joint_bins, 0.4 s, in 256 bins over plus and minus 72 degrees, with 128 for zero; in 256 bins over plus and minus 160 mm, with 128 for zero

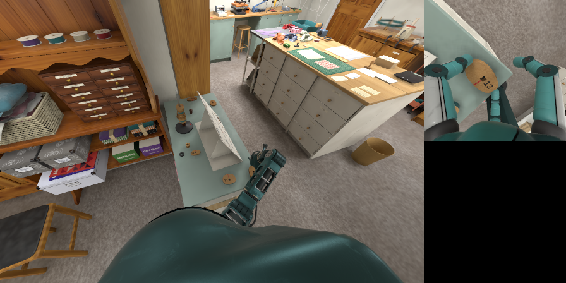R joints 64 23 86 30 -90 109, 319 -416 811, -7 -18 -98, -99 -14 10, 88, tips 0 -55 153, 40 23 152, -48 28 152. Torso joints 653. Base. Head -24 52. Camera 98 -31 1541, 56 -25 -79, -41 -91 0

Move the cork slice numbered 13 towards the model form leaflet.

128 128 126 128 130 127 125 128 125 128 128 128 128 124 129 128 128 128 128 128 128 128
